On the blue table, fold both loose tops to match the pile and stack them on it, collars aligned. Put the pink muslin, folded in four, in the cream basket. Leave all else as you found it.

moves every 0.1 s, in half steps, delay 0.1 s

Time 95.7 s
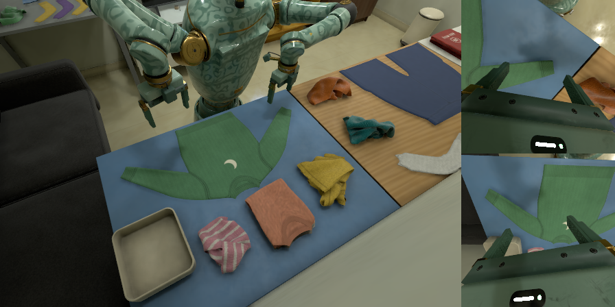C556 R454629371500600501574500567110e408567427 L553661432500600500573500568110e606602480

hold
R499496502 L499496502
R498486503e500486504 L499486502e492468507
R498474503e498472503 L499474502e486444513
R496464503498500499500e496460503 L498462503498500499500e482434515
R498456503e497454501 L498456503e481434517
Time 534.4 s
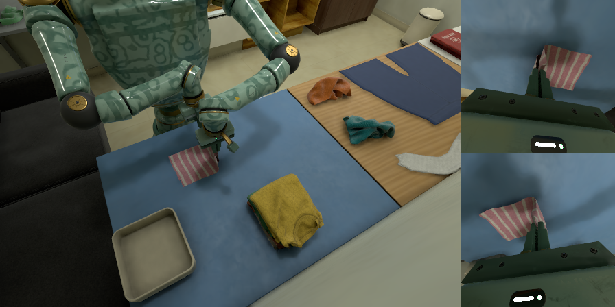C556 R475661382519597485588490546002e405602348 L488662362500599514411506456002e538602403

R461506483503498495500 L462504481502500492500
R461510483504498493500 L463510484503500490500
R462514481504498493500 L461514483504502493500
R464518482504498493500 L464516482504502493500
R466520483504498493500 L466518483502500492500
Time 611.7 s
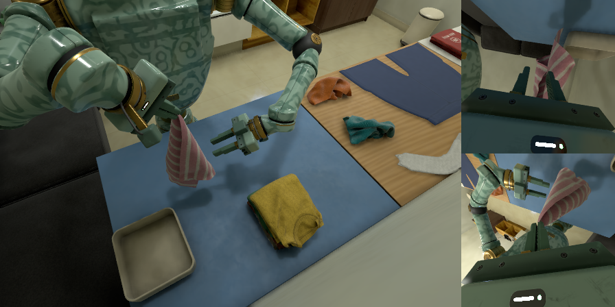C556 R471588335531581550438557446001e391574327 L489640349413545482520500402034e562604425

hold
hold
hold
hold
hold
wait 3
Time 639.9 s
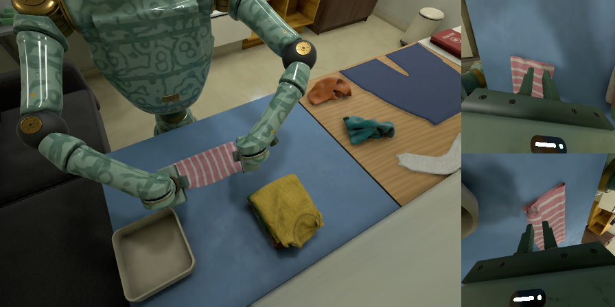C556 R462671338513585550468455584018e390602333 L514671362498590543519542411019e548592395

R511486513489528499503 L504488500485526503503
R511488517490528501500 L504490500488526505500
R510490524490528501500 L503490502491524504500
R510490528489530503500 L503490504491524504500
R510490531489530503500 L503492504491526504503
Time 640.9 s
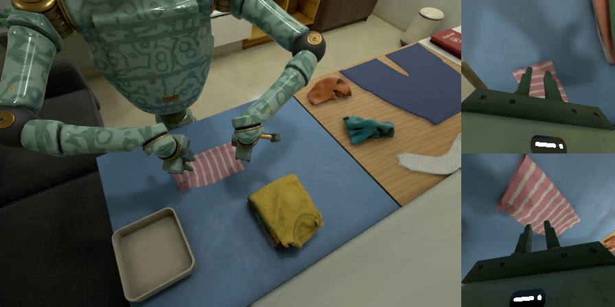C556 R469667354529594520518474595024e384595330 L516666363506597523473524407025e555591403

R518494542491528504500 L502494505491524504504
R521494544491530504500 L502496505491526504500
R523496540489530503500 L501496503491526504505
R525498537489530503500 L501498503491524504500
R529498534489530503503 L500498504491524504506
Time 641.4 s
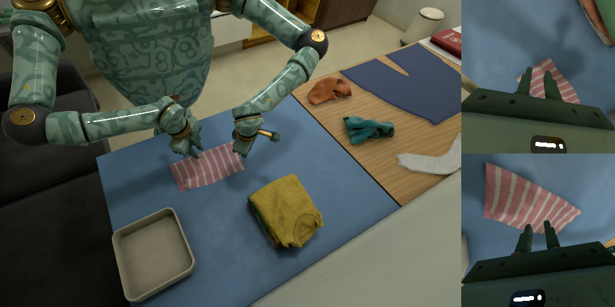C556 R474665364529596503543484589024e395595331 L516665364507599513452515414030e558592408

R531498531493530505500 L498498503492526507500
R531500531494532506500 L497500501492528510500
R533504532496532507500 L497502501494528510500
R534506533496530507500 L498502503494528510500
R534506533496530507500 L498502503493528512500
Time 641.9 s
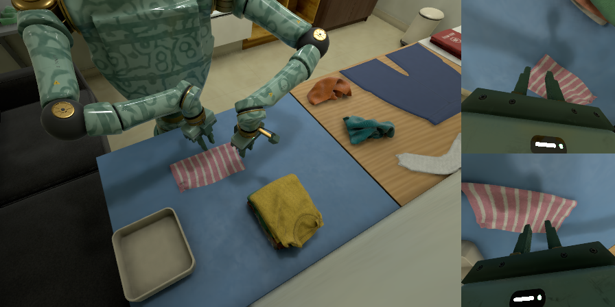C556 R483666372522597491567492574027e413595337 L516666364501600506431505428031e561594413

R535508536497530505500 L496504503493528512503
R537510536497530505500 L496504503493528512500
R538512535496530507503 L496506503493528512500
R534510533497526505500 L496506503494524510500
R529510530498522503500 L496506503495520509500
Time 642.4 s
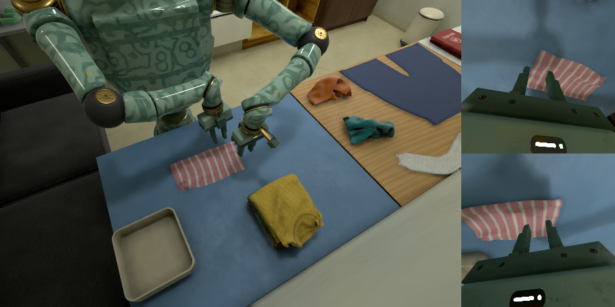C556 R493669381512598483585499553030e430596348 L515667365491600501415493448034e563596419

R519506520498516503500 L497502501495514504500
R512504511499510502500 L497502501496510503500
R506502506
R501500503500502500500
hold
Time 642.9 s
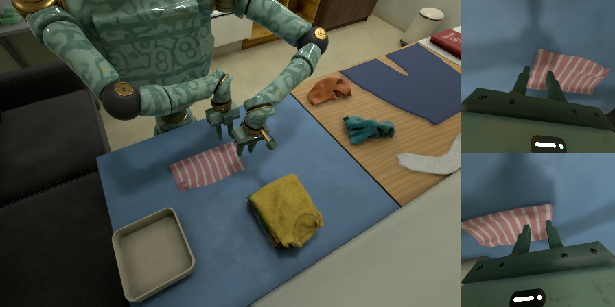C556 R496670385509598481589501545030e435597353 L515668365489599500411490455034e563597420

L500498500
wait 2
R502502501 L499502502
R508506502 L499504502
R513512505499500502500e507518516 L497508501502500501500
R514518508e505532523 L497512501
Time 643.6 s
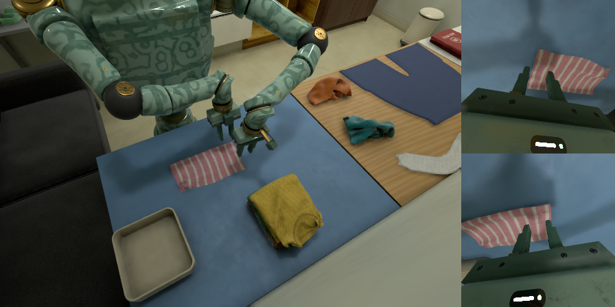C556 R498672385508598481589501545030e436598355 L515669365489599500411490455034e563597420

R517524507499500502500e506534526 L497516501
R515528506499500502500e506534531 L497518501499500502500
R510532506e501538528 L497520501
R505532503499500502500e498534524 L498520499
R502530501e497528519 L496520500
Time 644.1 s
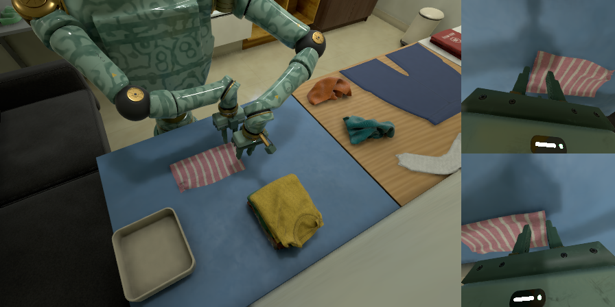C556 R501680386506598480589504545030e436608362 L514674365488599500411489455034e562600420

R502526501e494524515 L497518498
R501520503e493522512 L498512499
R499512502e492520510 L498506499
R500506500500500500497
R500502500500500500496 L499500502
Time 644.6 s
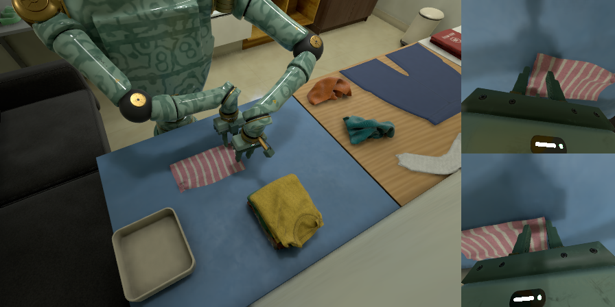C556 R501684386506598480589504545027e435613365 L514677364488599500411489455034e561602420

L499500502
R499498502500500500503
hold
hold
hold
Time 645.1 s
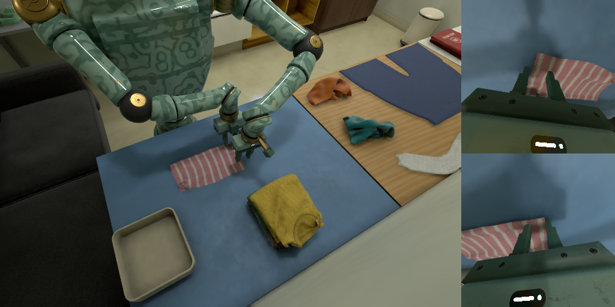C556 R501684387506598480589504545029e435613365 L514677364488599500411489455034e561602420

R502500501
R503500502
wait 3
R500500500
R500502500
R500504500
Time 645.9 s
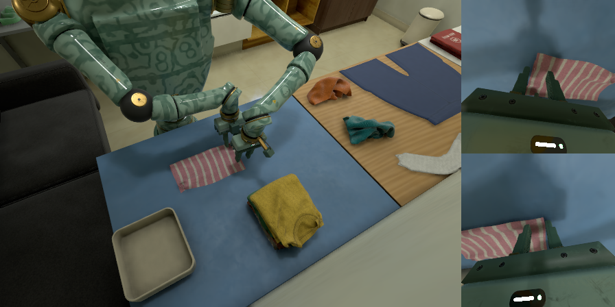C556 R502685387506598480589504545029e436613366 L514677364488599500411489455034e561602420

R500504500
R500504500
R498504499
R498504499498500499493
R499504497498500499495
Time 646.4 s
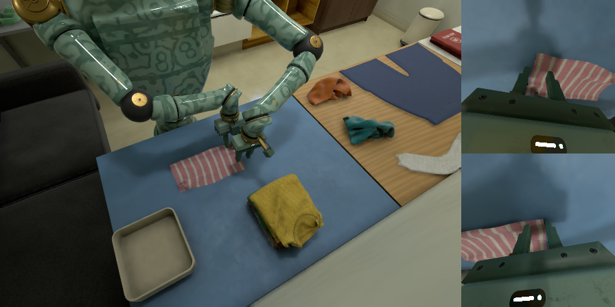C556 R502686387506598480589504545023e435614366 L514677364488599500411489455034e561602420

R501504498
R500504500
R500506500500500500493
hold
R498504499
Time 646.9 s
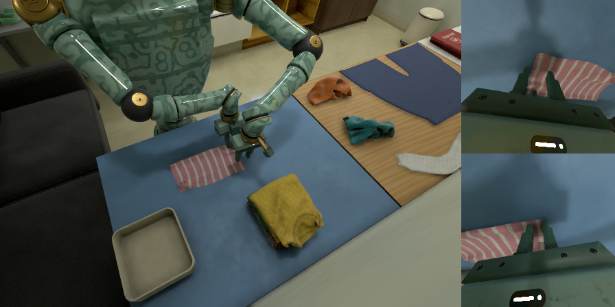C556 R502686387506598480589504545019e436614367 L514677365488599500411489455034e561602420

hold
R498504499500502500494
hold
hold
hold
R498502499500500500495
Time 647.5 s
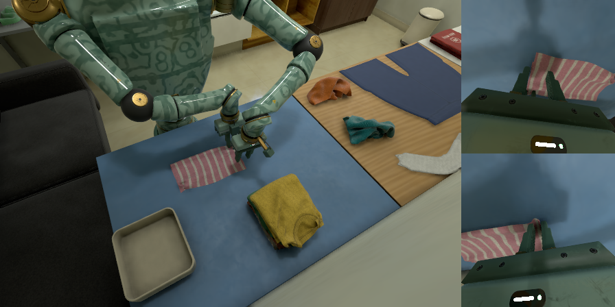C556 R502686386506598480590504544014e436614367 L514677365488599500411489455034e561602420

hold
R500504500
hold
R498504499500500500495
hold
hold
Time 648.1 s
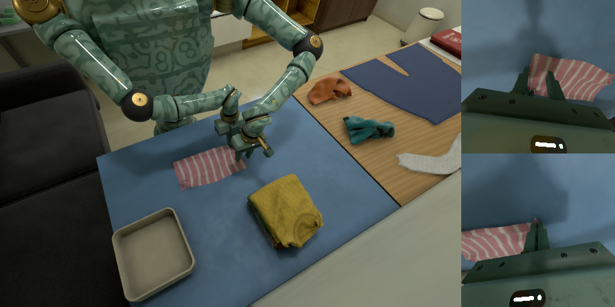C556 R502686386506598480590504544002e436614367 L514677365488599500411489455034e561602420

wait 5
R500502500 L500502500
R500500500 L502506501
R500494500 L503512502
R500488500501500498500 L503516502
R500486500 L503518504500498500500
R499486502 L503518504
